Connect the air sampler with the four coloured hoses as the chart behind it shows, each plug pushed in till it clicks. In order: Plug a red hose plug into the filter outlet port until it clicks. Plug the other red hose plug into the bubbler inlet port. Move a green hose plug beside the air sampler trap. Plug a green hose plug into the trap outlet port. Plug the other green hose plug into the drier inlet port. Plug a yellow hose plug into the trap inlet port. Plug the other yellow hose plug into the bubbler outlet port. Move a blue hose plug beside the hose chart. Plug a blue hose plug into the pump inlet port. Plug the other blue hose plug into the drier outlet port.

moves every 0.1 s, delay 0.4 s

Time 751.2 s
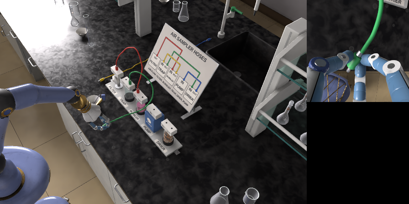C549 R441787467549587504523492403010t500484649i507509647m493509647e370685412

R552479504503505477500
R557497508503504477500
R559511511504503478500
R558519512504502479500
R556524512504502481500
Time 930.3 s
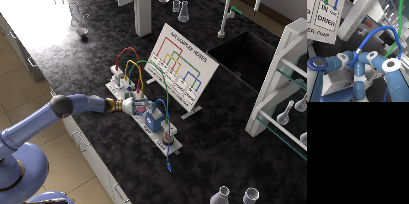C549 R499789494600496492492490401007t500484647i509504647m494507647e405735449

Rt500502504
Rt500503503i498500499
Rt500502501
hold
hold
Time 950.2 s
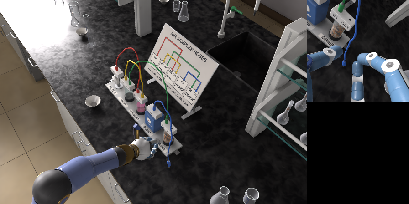C549 R501771428556557560575494435019t500465647i507504646m492504647e433684336

R518545486499481496500
R520550487499477495500
R522551492500476494500
R521551497501478494500
R519547505502482495500
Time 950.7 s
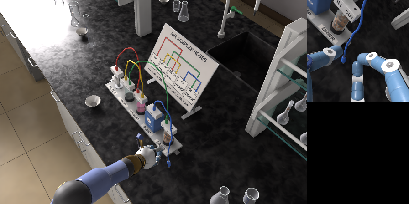C549 R505783424549557566583490446019t500465647i507504646m492504647e449691330

R517541511501487496500
R512530514500493498500
R506518513
R502509508
hold
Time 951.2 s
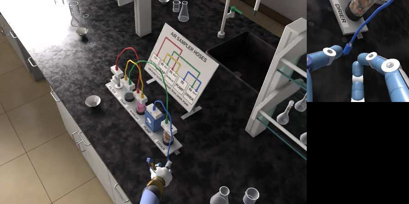C549 R516810422526553581596481481019t500465647i507504646m492504647e479728309

hold
R500499500
R501500501
R502503505
R503506509501500500500
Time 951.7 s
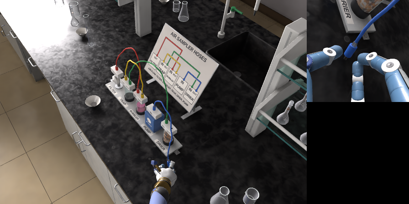C549 R520819427522553582597479487019t500465647i507504646m492504647e484741311

R503508511
R503507511
R502506509
R501505507
R501502503
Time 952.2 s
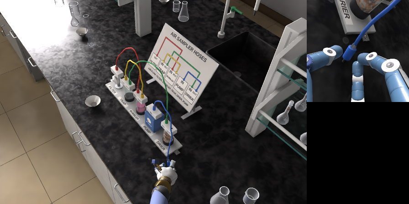C549 R521821429522552582597479487019t500465647i507504646m492504647e485743313

R500500501
R499500500500500501500
hold
hold
R500499500t500510500
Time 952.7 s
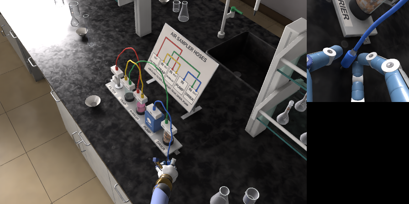C549 R522823433522552583597479487019t500465647i507504646m492504647e486746317

Rt500517501
Rt500517500
Rt500512500
Rt500516497i500498500m501498499
Rt500521494i499495500m502496499
Rt500524491i499492499m503493498
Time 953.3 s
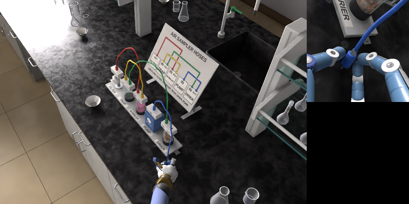C549 R521823433522552583597480487013t500473647i507504646m492504647e486746317

Rt500525488i499488497m503488497
Rt500524485i498482495m504483495
Rt500520486i496479492m505479492
hold
hold
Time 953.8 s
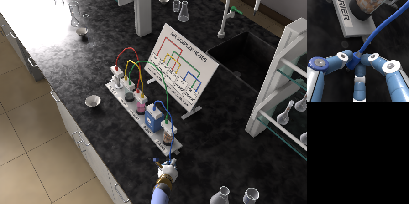C549 R521823433522552583597480487011t500483649i508510648m492510648e486746317

hold
hold
R500498500
R500495500
R500492500
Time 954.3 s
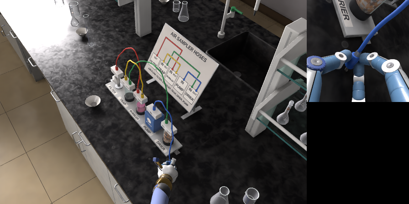C549 R521823433522552583597480487010t500481648i508506647m493506647e486746317

R500488499
R498482494502501499500
R497475488505501499500
R495463485510502498500
R493453486514503498500
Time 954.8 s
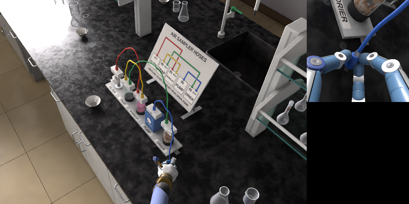C549 R521821433522552583597480487009t500480648i508506647m493506647e486745317

R494446497518504500500
R496445512519504501500
R499452530519504502500
R501461544519504503500
R504475552518503504500
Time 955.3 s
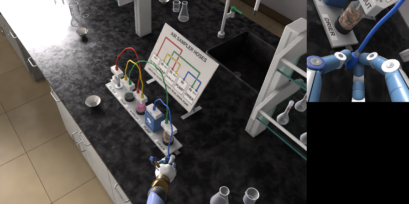C549 R519801427527537589596480479009t500480648i508506647m493506647e482740304

R506486555515502504500
R506497549511502503500
R506505539507501502500
R505509528
R504511520501501501500
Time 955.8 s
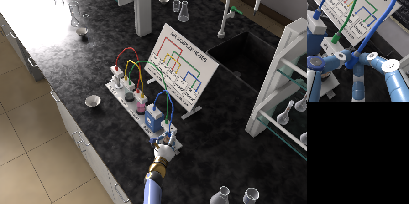C549 R520779447532509594595495468009t500480648i508506647m493506647e485750309

R502507511
hold
hold
hold
hold
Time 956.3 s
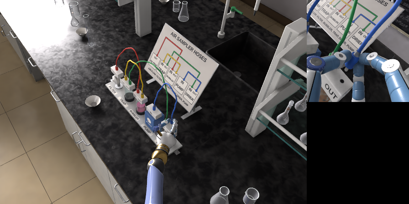C549 R523782464533502594594500467009t500480648i508506647m493506647e488764326

R499503494496500501500
R499507489492500503500
R501508492493500503500
R502507499
R502506503498500500500
R501504502497500500500
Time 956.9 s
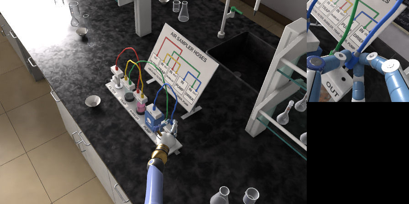C549 R523784463533506594594500466009t500480648i508506647m493506647e488762327

R500503501496500499500
R500503501496500499500
R500503501496500499500
R500504500497500498500
R500505500501500498500
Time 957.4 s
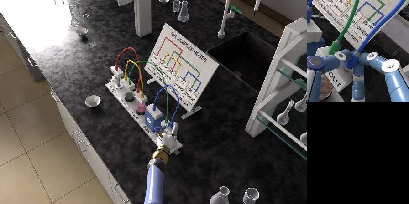C549 R523787462533513594594500467009t500480648i508506647m493505647e487756327

R500504499504500498500
R500503499
hold
hold
Rt500499500i499498499m500499500
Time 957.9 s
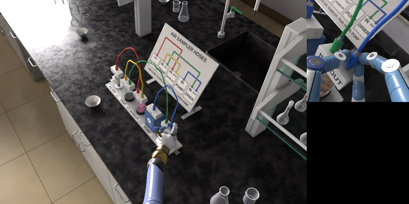C549 R523788462534514593594496467009t500480648i508505647m493505647e487753328

Rt500484499i498497498m500498499
Rt500487497i497496498m499496499
Rt500489495i496495497m499495498
Rt500496499i495495497m498495499
Rt500501502i494495497
Ri494496497m499496500
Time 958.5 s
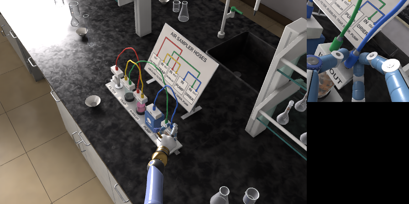C549 R523788462534512593594496466014t500472648i508505647m494505647e487756327

hold
hold
R499498501500500499500
R499495501500499497500
R499494501500499495500
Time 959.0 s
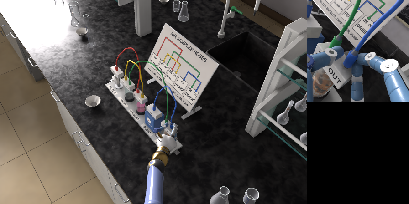C549 R524788462534512593594496466016t500467647i506503646m492503646e487756327

R500495501500499494500
R499495501500499494500
R499495501501499495500
R500494501501499494500
R501494500500499494500t500501500i504503502m507505499
R500495500500500494500m511507497
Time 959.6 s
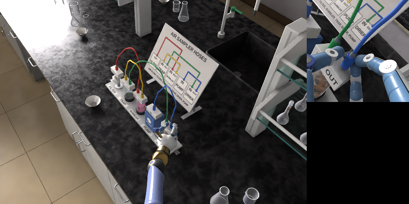C549 R524787462534511594594489467015t500468647i503502645m489501647e487756327

R500495500501500495500t500502500m507505498
R498497501501499496500t500502500m501499499
R496498501500499497500t500502500
R496499501t500502500m498497500
hold
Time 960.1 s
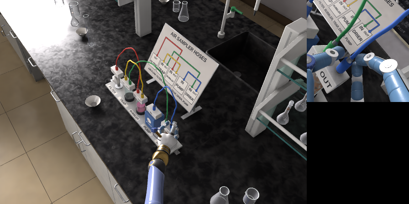C549 R524784462534507594593479468015t500468647i506502646m493505647e487757327

Rm500499500
hold
hold
Rt500512500
Rt500515500
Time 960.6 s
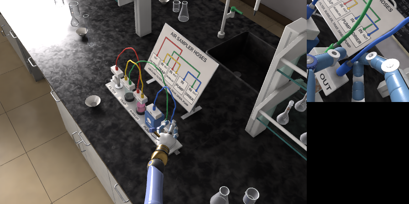C549 R523783462533505594592475469015t500471647i508504647m493505647e487757327

hold
Rt500506499
Rt500506498
Rt500508497
Rt500509496
Rt500510495
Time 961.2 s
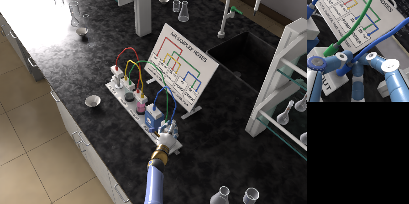C549 R523783462533505594592475469007t500483648i507505647m493504647e487757327

Rm501498499
Rm501496499
Rm502495498
Rt500506497m502493498
hold
